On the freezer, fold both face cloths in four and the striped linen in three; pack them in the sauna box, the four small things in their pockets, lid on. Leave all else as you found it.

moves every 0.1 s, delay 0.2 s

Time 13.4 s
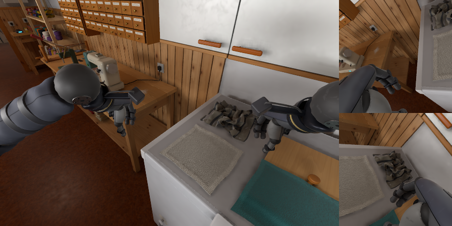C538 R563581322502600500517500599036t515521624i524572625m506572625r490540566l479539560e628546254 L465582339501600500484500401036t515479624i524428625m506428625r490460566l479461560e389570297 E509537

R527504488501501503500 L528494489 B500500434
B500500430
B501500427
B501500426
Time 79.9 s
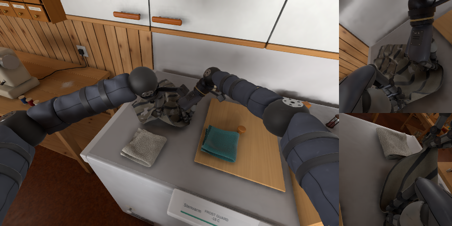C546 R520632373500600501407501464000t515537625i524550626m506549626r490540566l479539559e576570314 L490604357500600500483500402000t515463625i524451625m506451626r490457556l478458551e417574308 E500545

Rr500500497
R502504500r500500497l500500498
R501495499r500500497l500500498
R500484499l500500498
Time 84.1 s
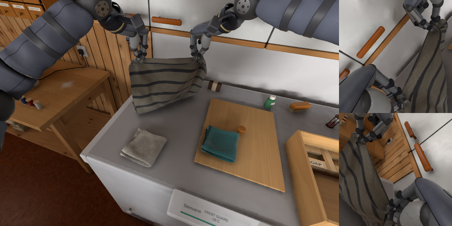C546 R523561383499598520432485572000t516541625i525550625m506548626r490543556l478542551e603524298 L473561380499598520448517416000t514462625i524451625m506451626r490457556l478458551e411553308 E500545

R499456503506516500500e459463498 L493456524506514500500
R498457502506516500500e456466498 L492457524506513500500
R499459502505516500500e454469498 L491459524506512501500
R500461502505515500500e452472499 L491461523506512501500
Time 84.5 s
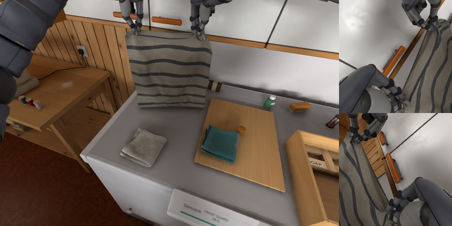C546 R521541385503596529451476584000t516541625i525550625m506548626r490543556l478542551e597511294 L470541390504596528431523431000t514462625i524451625m506451626r490457556l478458551e418543310 E500545

R501468502504512500500e454478500 L493468519505510501500
R503478501503509500500 L495477515504507501500
R505489501501506499500 L497488510
R506497501500503499500
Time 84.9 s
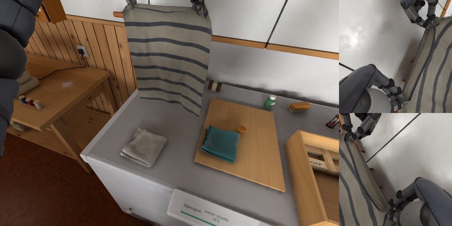C546 R519522386509593536471468590000t516541625i525551625m506548626r490543556l478542551e588502291 L468522400510593535419529448000t514462625i524451625m506451626r490457556l478458551e432529311 E500545

hold
hold
hold
hold
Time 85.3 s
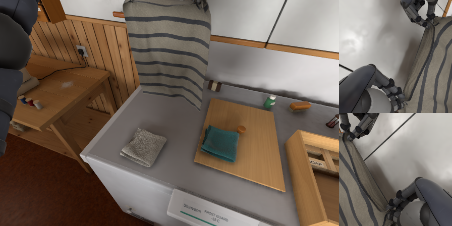C546 R518520386510593536474467591000t516541625i525551625m506548626r490543556l478542551e586500290 L467520401511593536418529450000t514462625i524450625m506451626r490457556l478458551e438524310 E500545

hold
hold
hold
hold
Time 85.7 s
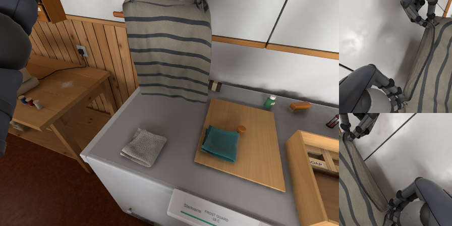C546 R518520386510593537474467591000t516541625i525551625m506548626r490543556l478542551e586500290 L467520401511593536418529450000t514462625i524450625m506451626r490457556l478458551e438524310 E500545

R505503500
hold
hold
hold
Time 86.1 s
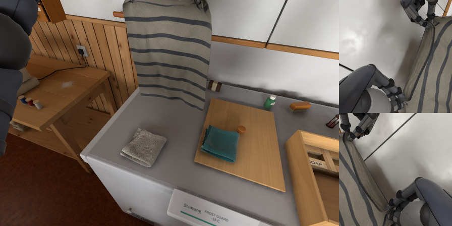C546 R518520386510593536474467591000t516541625i525551625m506548626r490543556l478542551e586500290 L467520401511593536418529450000t514462625i524450625m506451626r490457556l478458551e438524310 E500545

hold
hold
hold
hold
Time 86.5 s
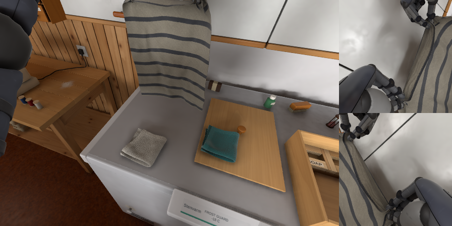C546 R518520386510593537474467591000t516541625i525551625m506548626r490543556l478542551e586500290 L467520401511593536418529450000t514462625i524450625m506451626r490457556l478458551e438524310 E500545

hold
hold
hold
hold
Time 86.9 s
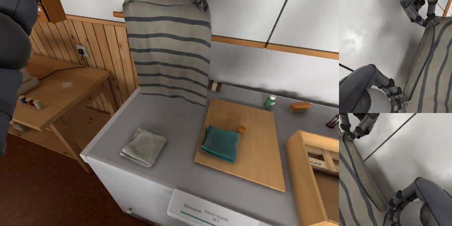C546 R518520386510593537474467591000t516541625i525551625m506548626r490543556l478542551e586500290 L467520401511593536418529450000t514462625i524450625m506451626r490457556l478458551e438524310 E500545

hold
hold
hold
hold
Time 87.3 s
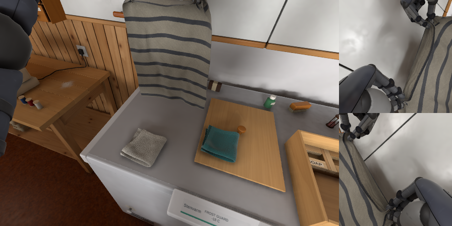C546 R518520386510593537474467591000t516541625i525551625m506548626r490543556l478542551e586500290 L467520401511593536418529450000t514462625i524450625m506451626r490457556l478458551e438524310 E500545

hold
hold
hold
hold
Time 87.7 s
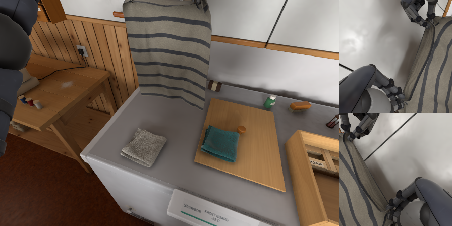C546 R518520386510593537474467591000t516541625i525551625m506548626r490543556l478542551e586500290 L467520401511593536418529450000t514462625i524450625m506451626r490457556l478458551e438524310 E500545

hold
hold
hold
hold
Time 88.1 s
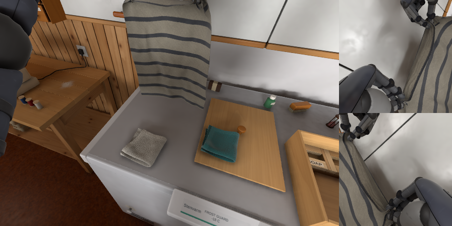C546 R518520386510593537474467591000t516541625i525551625m506548626r490543556l478542551e586500290 L467520401511593536418529450000t514462625i524450625m506451626r490457556l478458551e438524310 E500545

hold
hold
R504515501 L497513502
R502527501 L497525502
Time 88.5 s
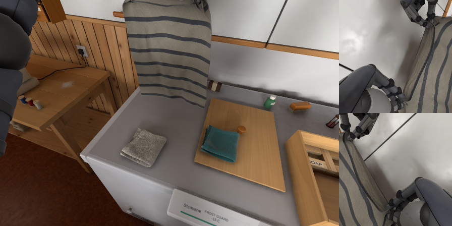C546 R518520386510593537474467591000t516541625i525551625m506548626r490543556l478542551e586500290 L467520401511593536418529450000t514462625i524450625m506451626r490457556l478458551e438524310 E500545

R499538503 L496534502
R497543502e476502511 L495539501
R496543494e477498508 L494539494
R495538483e478496505 L493536483
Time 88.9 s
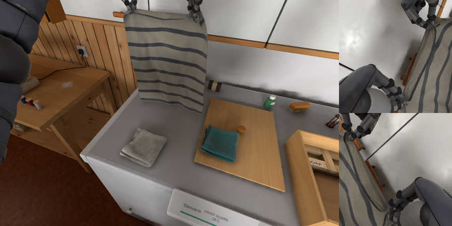C546 R517531386510593536474467591000t516541625i525551625m506548626r490543556l478542551e587502292 L466530401511593536418529450000t514462625i524451625m506451626r490457556l478458551e431532312 E500545

R495533473e480495503 L493532473
R495530468e479493502 L492530468
R495530467e477492502 L491529467
R495530468e475492503 L491530467
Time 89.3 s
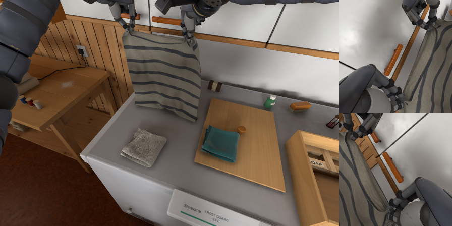C546 R513546378510593536474467591000t516541625i525551625m506548626r490543556l478542551e589502291 L463544393510592537419529450000t514462625i524451625m506451626r490457556l478458551e416548309 E500545

R495530468e473493505 L491530468
R494530468e471494507 L491530468
R495530467e468494508 L492529467
R496529470e466495509 L493529469
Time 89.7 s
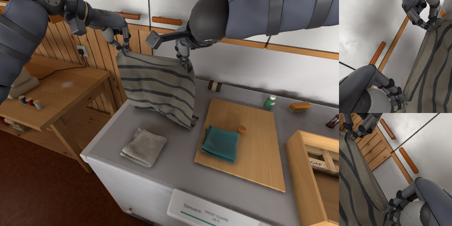C546 R509558364510593536474467591000t516541625i525551625m506548626r490543556l478542551e590501289 L459556379511592537419529450000t514462625i524451625m506451626r490457556l478458551e401559301 E500545

R499527482499500499500e467499512 L496527481
R503526497e468504516 L500526497
R509523517498501500500e472509519 L506523518498500501500
R514522533497501500500e475513520 L511522533497500501500
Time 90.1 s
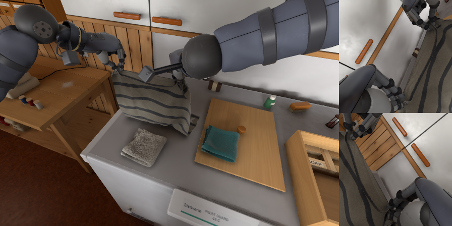C546 R506569354510593536474467591000t516541625i525551625m506548626r490543556l478542551e588501291 L456567369511592537419530450000t514462625i524451625m506451626r490457556l478458551e391566292 E500545

R515525538497500500500e475516522 L513525537497500501500
R514529535497500500500e474519523 L511530534497500501500
R513531532e474520523 L509532531
R511532531498500500500e475523523 L508533531498499501500
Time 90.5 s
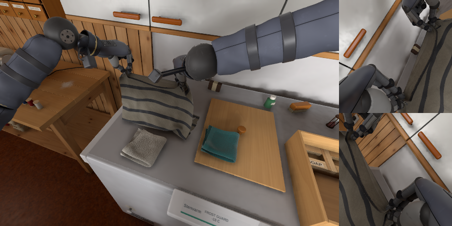C546 R510578366509594533474470592000t516541625i525551625m506548626r490543556l478542551e587507296 L460576381510594534418527449000t514462625i524451625m506451626r490457556l478458551e397569296 E500545

R511532531497500500500e480531524 L509533532497499501500
R512532532497501500500e480532523 L510532532497500501500
R514533533497501501500e475527520 L511532532497500502500
R513532532498500501500e472525519 L510532531498499502500
